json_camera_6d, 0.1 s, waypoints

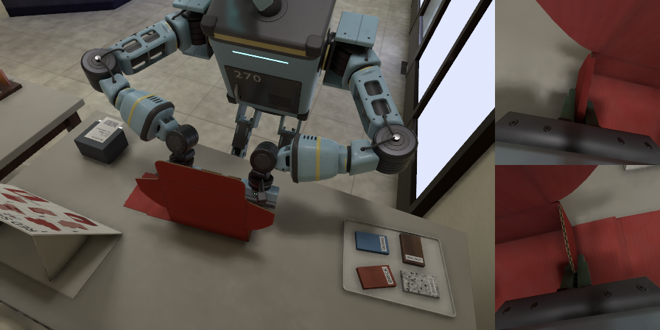R -208 110 900, -13 87 47, -97 -22 13, 3. L 14 166 852, -16 90 41, -96 -23 13, 11. Base. Camera 778, 4 -65 -76
{"right": {"position": [-0.208, 0.110, 0.900], "rotation": [-0.214, 0.434, -0.875, -0.968, -0.218, 0.129], "gripper": 0.003}, "left": {"position": [0.014, 0.166, 0.852], "rotation": [-0.216, 0.375, -0.901, -0.964, -0.231, 0.135], "gripper": 0.011}, "base": [0.000, 0.000, 0.000]}

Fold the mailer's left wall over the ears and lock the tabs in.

{"right": {"position": [-0.208, 0.117, 0.908], "rotation": [-0.211, 0.441, -0.872, -0.968, -0.215, 0.126], "gripper": 0.004}, "left": {"position": [0.014, 0.179, 0.864], "rotation": [-0.219, 0.383, -0.897, -0.963, -0.234, 0.135], "gripper": 0.009}, "base": [0.000, 0.000, 0.000]}
